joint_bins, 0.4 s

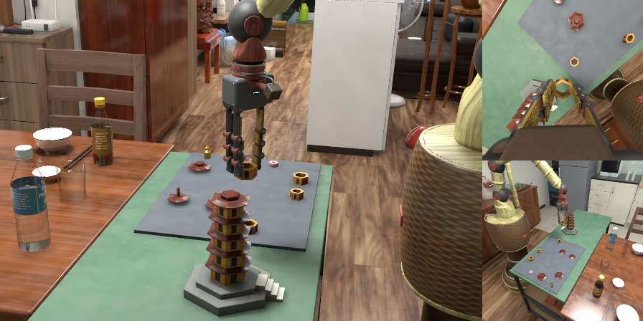R joints -20 10 33 95 -1 41 63, 532 180 200, 0 -1 -100, -68 -73 0, 40. Torso joints 227. Base. Camera 337 1301 649, 17 -92 -37, -98 -19 2

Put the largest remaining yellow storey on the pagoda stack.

100 135 116 111 128 150 125 62 128 128 128 128
